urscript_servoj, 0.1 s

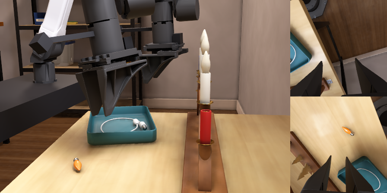R joints 37 35 77 59 97 -27, 418 -83 96, 19 -1 -98, -88 45 -17, 33. L joints 1 22 98 57 91 -2, 392 299 87, 6 2 -100, 5 100 2, 75. Camera 675 -632 257, -30 93 -23, 95 30 -1
servoj([0.6411, 0.6063, 1.3513, 1.0369, 1.6923, -0.4726]) # right
rq_move(143) # right
servoj([0.0197, 0.3903, 1.7060, 0.9885, 1.5924, -0.0343]) # left
rq_move(0) # left

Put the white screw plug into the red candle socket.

servoj([0.7353, 0.7179, 1.1852, 1.0764, 1.7091, -0.5484]) # right
rq_move(160) # right
